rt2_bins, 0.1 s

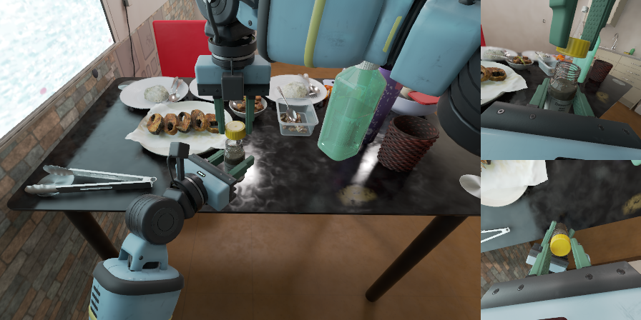R 603 15 199, 1 -1 -100, -1 -100 1, 38. L 610 9 117, 78 -62 -7, -62 -78 -1, 42. Camera 228 1 461, 73 1 -68, 1 -100 0

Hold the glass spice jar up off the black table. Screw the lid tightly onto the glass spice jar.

0 128 128 127 128 128 128 189 128 128 128 128 128 128 182
